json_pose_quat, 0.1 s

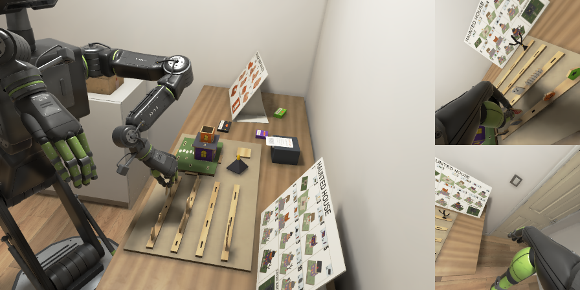R 534 -229 429, 0 0 -100, 100 0 0, 96, tips 15 -12 123, 21 106 124, 4 106 125, -13 107 122, -28 104 102. L 446 141 112, -13 28 -95, -90 -43 0, 0, tips 15 -40 125, 16 -55 126, 6 -44 69, -10 -40 62, -22 -40 56. Base. Camera 1039 -524 806, -45 73 -52, 83 56 7
{"right": {"position": [0.534, -0.229, 0.429], "rotation": [0.001, -0.707, -0.707, 0.000], "gripper": 0.096, "thumb": [0.015, -0.012, 0.123], "index": [0.021, 0.106, 0.124], "middle": [0.004, 0.106, 0.125], "ring": [-0.013, 0.107, 0.122], "little": [-0.028, 0.104, 0.102]}, "left": {"position": [0.446, 0.141, 0.112], "rotation": [0.085, -0.835, 0.528, 0.130], "gripper": 0.000, "thumb": [0.015, -0.040, 0.125], "index": [0.016, -0.055, 0.126], "middle": [0.006, -0.044, 0.069], "ring": [-0.010, -0.040, 0.062], "little": [-0.022, -0.040, 0.056]}, "base": [0.000, 0.000, 0.000]}

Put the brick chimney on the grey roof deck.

{"right": {"position": [0.534, -0.229, 0.428]}, "left": {"position": [0.439, 0.170, 0.149], "rotation": [0.087, -0.838, 0.524, 0.127], "thumb": [0.016, -0.044, 0.123], "index": [0.017, -0.049, 0.124], "ring": [-0.010, -0.041, 0.061], "little": [-0.021, -0.040, 0.056]}}
